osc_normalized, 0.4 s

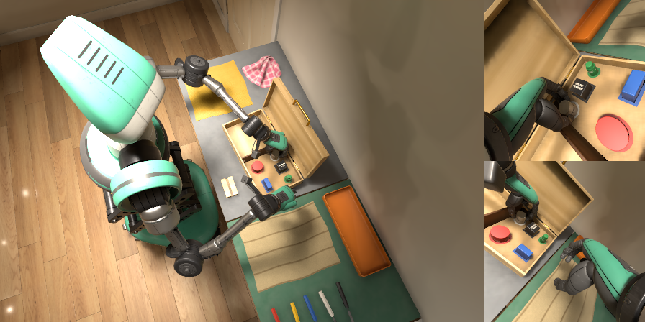R 438 -323 148, 0 1 -100, 97 25 1, 44, tips 14 18 124, 24 77 125, 7 77 125, -10 40 66, -21 39 60. L 522 -117 55, 0 -1 -100, -91 41 -1, 26, tips 15 -24 125, 24 -65 125, 6 -64 125, -10 -43 56, -22 -42 51. Base. Camera 210 -546 1230, 13 35 -93, 94 -34 0

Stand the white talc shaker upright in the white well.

[0.000, 0.000, 0.000, 0.000, 0.000, 0.000, 0.08, 0.000, 0.000, 0.000, 0.000, 0.000, 0.000, 0.000, 0.000, 0.000, 0.000, 0.000, 0.000, 0.000, 0.000, 0.000, 0.000, 0.000, 0.000, 0.000, 0.000, 0.000, 0.15, -0.001, 0.045, 0.002, 0.001, -0.053, 0.001, 0.000, -0.060, 0.001, 0.003, 0.010, 0.024, -0.002, 0.012, 0.018, 0.000, 0.000, 0.000]
